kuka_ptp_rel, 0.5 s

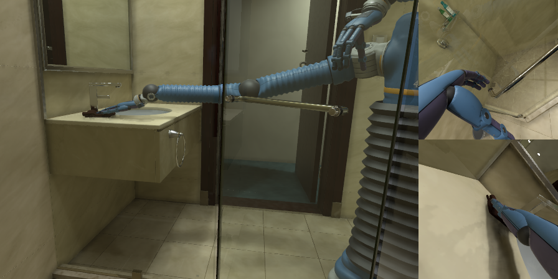R joints 67 53 -35 35 35 -38 26, 888 -992 727, 24 -22 -95, 70 -64 32, 31, tips 62 120 84, 26 161 112, 3 172 118, -19 163 112. L joints 117 27 -86 128 74 -96 100, 535 -44 1017, 0 0 -100, -100 0 0, 116, tips 15 27 139, 23 -111 142, 6 -111 142, -10 -112 137. Torso joints 236. Camera 1354 408 976, -57 -79 -21, -81 58 2

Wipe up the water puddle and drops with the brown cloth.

R: PTP_REL {A1 -11.59, A2 7.56, A3 1.96, A4 19.25, A5 -3.61, A6 -7.13, A7 14.59}
R: GRIP(27.0)
R: SET_index({index_x 0.6, index_y 1.0, index_z -1.5})
R: SET_middle({middle_x 1.0, middle_y 0.2, middle_z -0.7})
L: PTP_REL {A1 0.01, A2 0.10, A3 0.01, A4 0.06, A5 0.02, A6 -0.05, A7 0.06}
